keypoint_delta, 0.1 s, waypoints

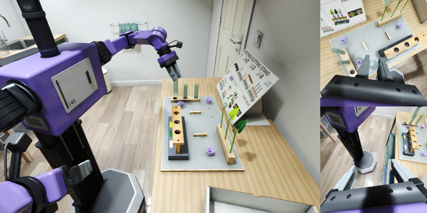R -235 343 237, -8 66 75, 95 -17 25, 94. L 60 392 809, 40 86 -31, -62 1 -78, 24. Base. Camera 1449, -3 57 82, 100 6 0

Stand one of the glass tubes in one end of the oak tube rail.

R501499500 L503489424497499498494500485 B500500500
